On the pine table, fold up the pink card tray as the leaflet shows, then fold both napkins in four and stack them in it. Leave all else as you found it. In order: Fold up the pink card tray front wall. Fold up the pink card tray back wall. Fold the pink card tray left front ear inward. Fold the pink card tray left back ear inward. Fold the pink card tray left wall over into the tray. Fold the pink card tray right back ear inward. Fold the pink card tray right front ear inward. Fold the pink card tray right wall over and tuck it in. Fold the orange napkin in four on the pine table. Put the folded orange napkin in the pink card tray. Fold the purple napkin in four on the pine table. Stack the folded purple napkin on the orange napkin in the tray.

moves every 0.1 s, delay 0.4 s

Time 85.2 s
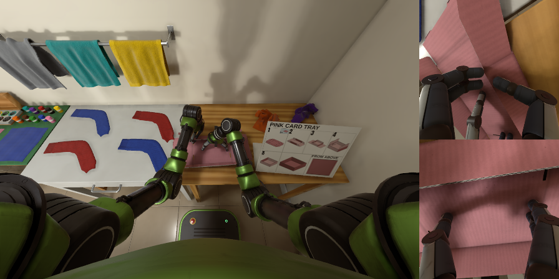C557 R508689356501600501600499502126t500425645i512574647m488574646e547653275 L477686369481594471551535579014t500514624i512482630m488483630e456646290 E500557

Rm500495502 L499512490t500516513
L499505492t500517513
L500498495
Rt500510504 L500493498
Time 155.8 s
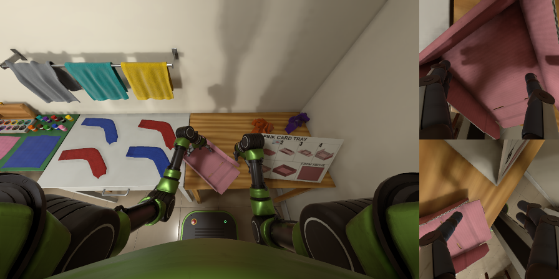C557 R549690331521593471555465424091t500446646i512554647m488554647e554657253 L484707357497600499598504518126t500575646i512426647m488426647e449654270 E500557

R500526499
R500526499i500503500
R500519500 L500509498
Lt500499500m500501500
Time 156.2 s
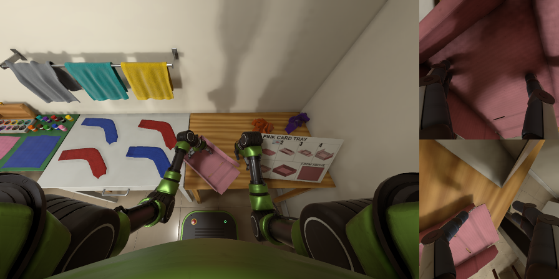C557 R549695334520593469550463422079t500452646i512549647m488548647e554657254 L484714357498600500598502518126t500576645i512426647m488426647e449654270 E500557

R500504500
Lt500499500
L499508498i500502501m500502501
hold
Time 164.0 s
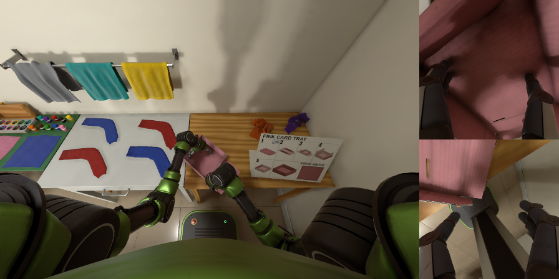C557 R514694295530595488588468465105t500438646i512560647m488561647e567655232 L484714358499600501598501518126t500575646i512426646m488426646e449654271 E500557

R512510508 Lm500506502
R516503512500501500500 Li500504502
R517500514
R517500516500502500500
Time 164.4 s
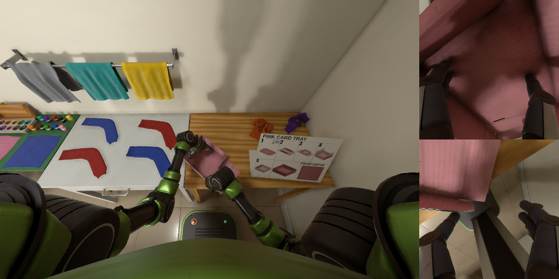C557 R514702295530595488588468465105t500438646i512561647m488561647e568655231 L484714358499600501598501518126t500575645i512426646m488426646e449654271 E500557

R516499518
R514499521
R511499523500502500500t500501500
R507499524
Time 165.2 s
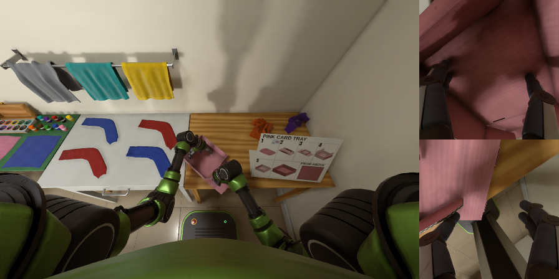C557 R523703306529595487587468463105t500438645i512561647m488561647e563656232 L484714358499600501598501518126t500575645i512426647m488426646e449654271 E500557

R489500523500502500500 L499509498
R486499521
R484500520t500499500
R481500517500501500500
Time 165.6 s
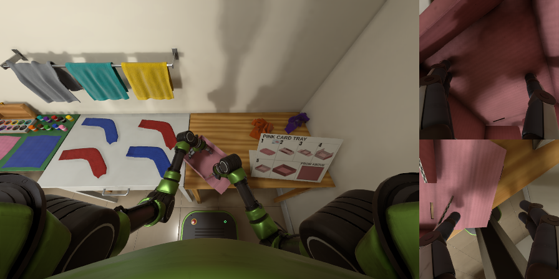C557 R523702313529595487587469461105t500439645i512561647m488561647e560656236 L484714358499600501598501518126t500575645i512426647m488426647e449654271 E500557

R480500515500502500500
R478500512
R476500510500502500500 Li500504501
R475501506
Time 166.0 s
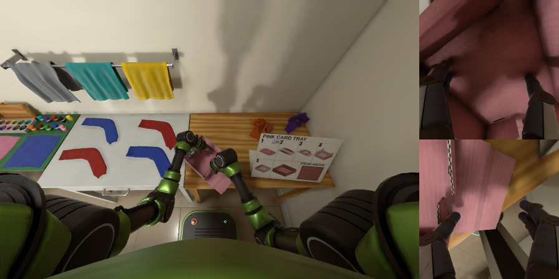C557 R518702320529595487586468460105t500438646i512561647m488561647e556657245 L484714358499600501598501518126t500575645i512426647m488426647e449654271 E500557

R474501504500502500500 Lm500506501
R475501501
R475500498 Lt500495503
R475501494500501500500
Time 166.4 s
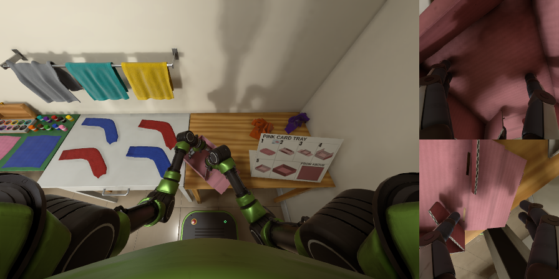C557 R511702323529595486585468458105t500438646i512561647m488561647e553657250 L484714358499600501598501518126t500575645i512426647m488426647e449654271 E500557

R477501492
R483501493500501500500 Lm500505502
R492500497 Lt500494502
R504499502 Lm500505503
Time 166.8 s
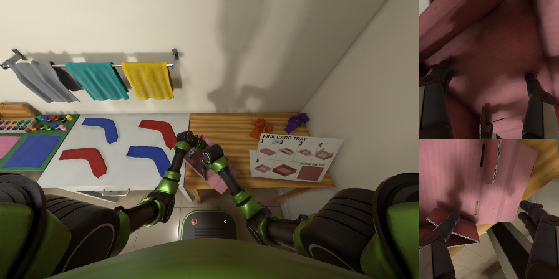C557 R503703323529595486584468457105t500438646i512561647m488561647e550657254 L484714358499600501598500518126t500575646i512426646m488427646e449654271 E500557

R514497506
R521495507500499501500 Li500503502m500505503
R524494506 Lt500495502m500505502
R526493504500498500500
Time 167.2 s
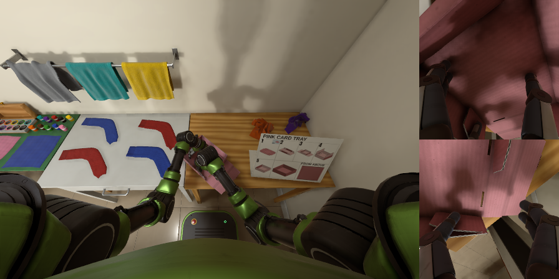C557 R499703322529595485584468456105t500438646i512561647m488561647e549657254 L484714358500600501598500518126t500575646i512426646m488426646e449654271 E500557

R526491501
R526489498500498500500 Lt500495501
R525486495500498500500
R524482492
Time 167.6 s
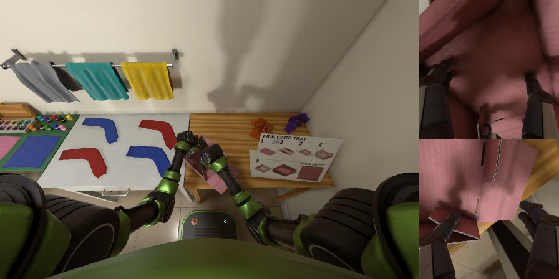C557 R505701323528595486585468457106t500438646i512561647m488561647e550657253 L484714358499600500598501518126t500575646i512426647m488426647e449654271 E500557

R522478490 Li500504501m500504502
R518475494500499499500
R514475498500499500500t500504500i500496500m500497500
R507484496503501504500
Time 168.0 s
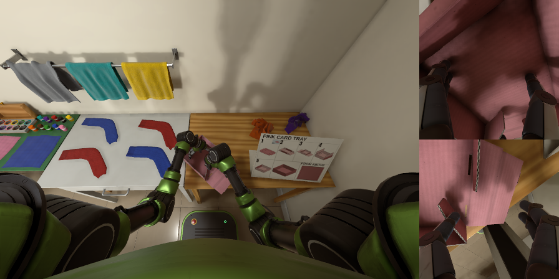C557 R514697322528595486586469459106t500438646i512561647m488561647e553657249 L484714358499600500598501518126t500575645i512426647m488426647e449654271 E500557

R502495490505504509500t500505500i500496500m500497500 Lt500495503m500505501
R498504484507506513500t500505500i500495500m500496500
R496507481508506515500t500505500i500495500m500492500
R496509480509506515500t500505500i500495500m500491500
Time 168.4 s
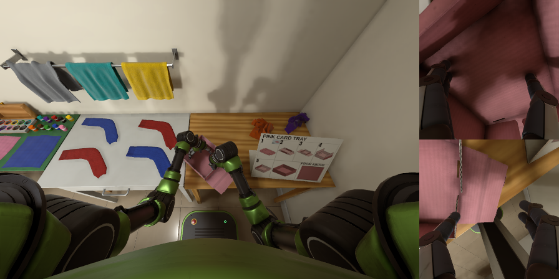C557 R519689321527595487586470459101t500440646i512558647m488559647e555657247 L484714358499600500598501518126t500575645i512426647m488426647e449654271 E500557

R496509480509506515500t500505500i500495500
R496509480509507516500t500505500i500495500
R496509481509507516500t500508499i500492499m500493498 Li500503501m500504502
R496510481509507516500t500505500i500495500m500496500
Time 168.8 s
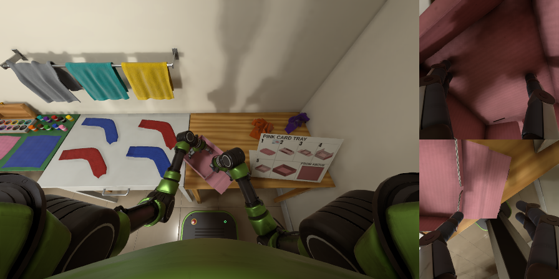C557 R517691316512599494587486452089t500446645i512553647m488552647e560656235 L484714358499600501598501518126t500575646i512426647m488426646e449654271 E500557

R496510481510507515500t500505499i500494498m500495499
R499511482509506514500t500507494i500493494m500493494
R502511485509505512500i500494493
R505512487508505511500t500505493i500495493m500495493
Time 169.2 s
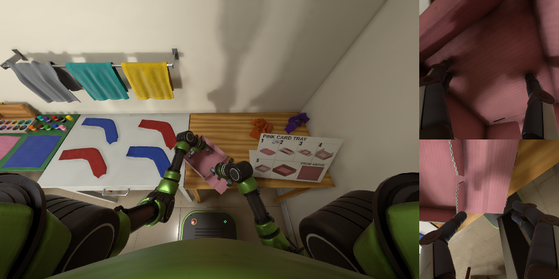C557 R516694311497600503584504446077t500452645i512547646m488546646e565654224 L484714358499600501598501518126t500575646i512426647m488426647e449654271 E500557

R507513488508505510500t500504493i500496493m500497493
R507514488508505510500t500504493i500496493m500496493
R507514488508505510500t500505493i500496493m500496493
R507513488508505510500t500505495i500495496m500496495
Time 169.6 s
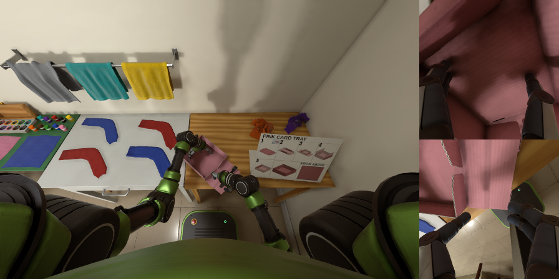C557 R515697305482597514578523442061t500460639i512538640m488538640e570647207 L484714358499600501598501518126t500575646i512426646m488426647e449654271 E500557

R508513488508505510500t500502500i500499500m500499500
R508513489508505510500t500507498i500495499m500495499 Lm500504501
R507513490508505509500t500501500i500500499m500499500
R505510493506504506500t500505497i500496498m500496498 Lt500495501
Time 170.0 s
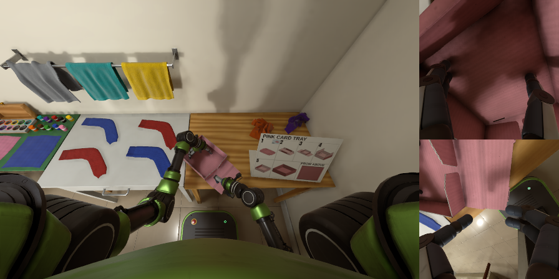C557 R517701301472593524571537441049t500466631i512533632m488533632e570641197 L484714358499600501598501518126t500575646i512426646m488426647e449654271 E500557

Rt500501499m500500499
Ri500498500m500498499
Lt500495502m500504502
hold
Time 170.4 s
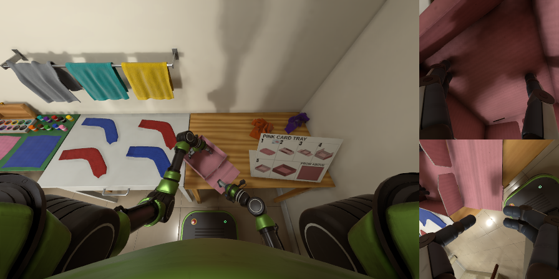C557 R519705298465587533564549441043t500470630i512530631m488530632e566637189 L484714358499600501598501518126t500575646i512426646m488426646e449654271 E500557

hold
Li500504502
Lt500495503
R499500501
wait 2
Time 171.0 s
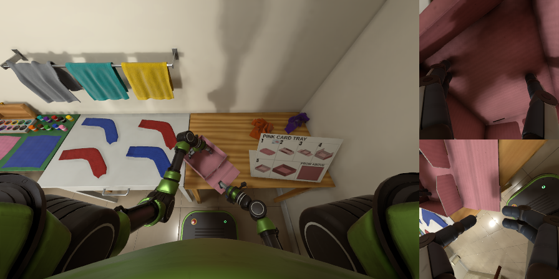C557 R519706298464587534563550441040t500471629i512528631m488528631e566636189 L484714358499600501598501518126t500575645i512426647m488426647e449654271 E500557

hold
R498518503
R497533504
R496541505
R495535506
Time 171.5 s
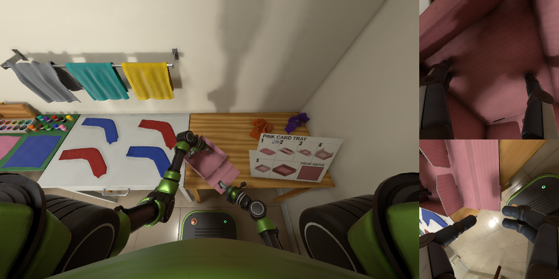C557 R519706298464587534563550441040t500471629i512528631m488528631e566636189 L484714358499600501598501518126t500575646i512426647m488426647e449654271 E500557

R493523508
R490512510
R488505512 Li500503501
R487501512 Lt500495502
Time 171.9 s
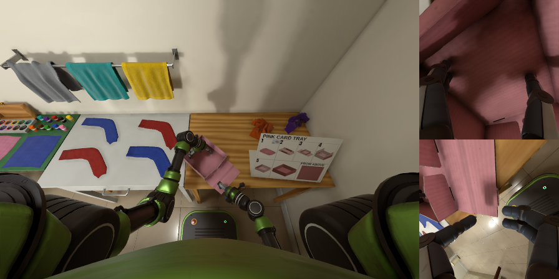C557 R518715299464587534563550441040t500471629i512528631m488528631e567640194 L484714358499600501598501518126t500575646i512426647m488426647e449654271 E500557

R490496509 Lt500495501
R494490506
R497484503
R498479503
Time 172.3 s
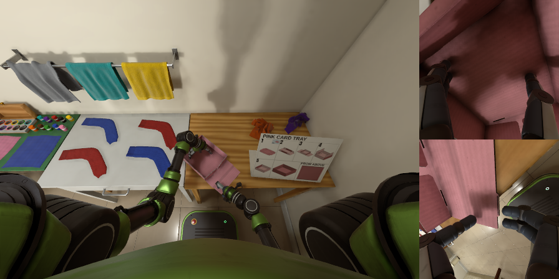C557 R516719301464587535563550441040t500471629i512528631m488528631e570642198 L484714358499600501598501518126t500575646i512426647m488426647e449654271 E500557

R497476504
R496473507 Li500504501
R495471510
R494471513m500499500
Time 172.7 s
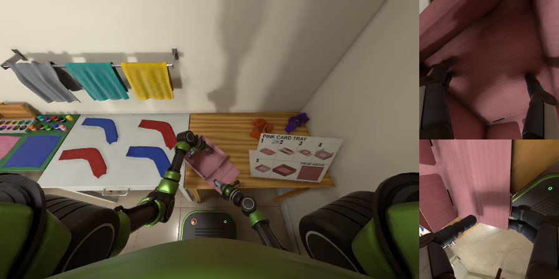C557 R513716303464587534563550441040t500471629i512528631m488528631e573642199 L484714358499600501598501518126t500575645i512426647m488426647e449654271 E500557

R493471517i500499499
R492472519 Lt500495503
R492473521i500498499
R491475522m500498499
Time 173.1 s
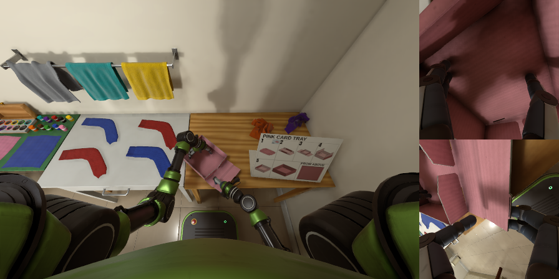C557 R512708305464587534563550441040t500471629i512529631m488529631e573642199 L484714358499600501598501518126t500575645i512426646m488426647e449654271 E500557

R489477524
R488479526
R486482527
R485485528i500498500m500498500
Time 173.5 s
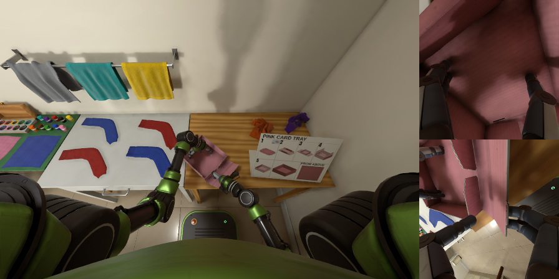C557 R510699311464587534563550441041t500471629i512529631m488529631e572645203 L484714358499600501598501518126t500575646i512426646m488426647e449654271 E500557

R485488527 Li500503502
R485492524i500498500
R489495517
R495498509
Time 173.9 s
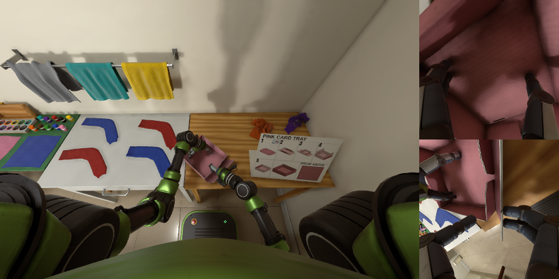C557 R506692319464587534563550441040t500471629i512528630m488528630e570649211 L484714358499600501598501518126t500575646i512426646m488426647e449654271 E500557

R507501498 Lm500503501
R518503490
R527506483
R532509481
